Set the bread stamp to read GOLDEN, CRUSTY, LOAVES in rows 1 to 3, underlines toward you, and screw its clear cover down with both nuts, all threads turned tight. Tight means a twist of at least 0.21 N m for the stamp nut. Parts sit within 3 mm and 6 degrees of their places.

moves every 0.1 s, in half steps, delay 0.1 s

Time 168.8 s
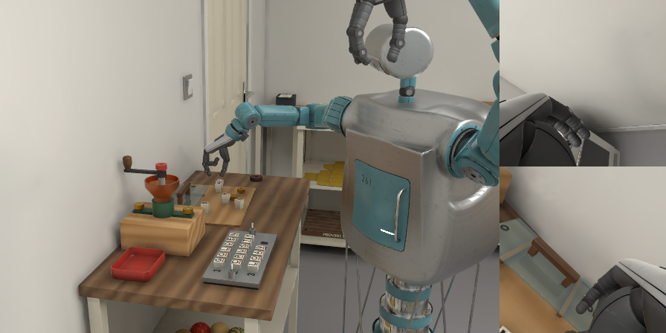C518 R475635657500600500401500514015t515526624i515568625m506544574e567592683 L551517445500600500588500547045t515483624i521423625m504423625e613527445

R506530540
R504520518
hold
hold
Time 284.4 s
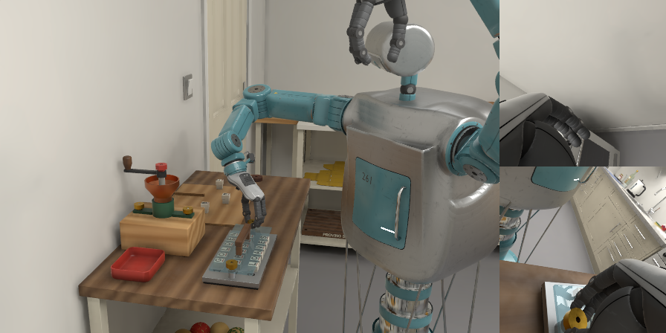C518 R504642571500600501541501409018t514530624i523564625m505562625e513573658 L551517445500600500588500547045t515483624i521423625m504423625e613527445

R502500502498582500500
R502498502498566500500
R502498502498538500500
R502498500498514500500t502516495i499491497m500493497
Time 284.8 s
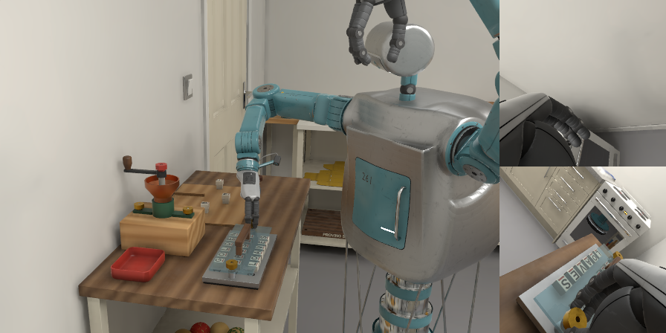C518 R505641571500600500488500401018t515530624i523564625m505562625e519574663 L551517445500600500588500547045t515483624i521423625m504423625e613527445

R502498500500504500500t500501500i500499500m500499500
Rt500499500i500501500m500501500
Rt500499500i500501500m500501500
Rt500499500i500502500m500502500
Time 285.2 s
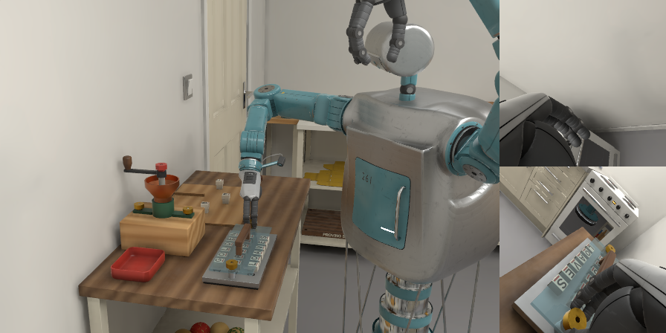C518 R505641571500600500485500401024t515527624i524567626m505565625e519574663 L551517445500600500588500547045t515483624i521423625m504423625e613527445

Rt500498500i500502500
Rt501493500i500506500m500507500
Rt501494500i500505500m501506500
Rt500497500
R500502500500498500500
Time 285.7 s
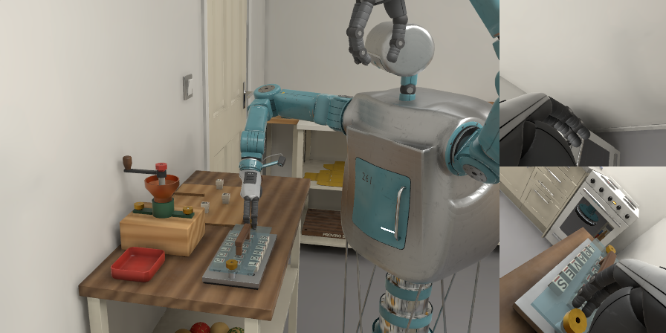C518 R505641571500600500485500401035t515522624i524572626m506571625e519574663 L551517445500600500588500547045t515483624i521423625m504423625e613527445

R500502502500474500500
R500502502500444500500
R498500498500426502500
R498500498500412502500
